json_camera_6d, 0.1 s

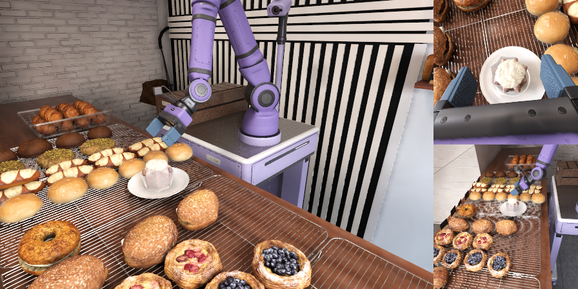R -178 -27 827, -62 75 -22, -62 -31 72, 94. Camera 1400, -1 -92 -39
{"arm": {"position": [-0.178, -0.027, 0.827], "rotation": [-0.472, -0.582, -0.662, -0.623, -0.311, 0.718], "gripper": 0.094}}

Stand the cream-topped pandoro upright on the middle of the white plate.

{"done": true}
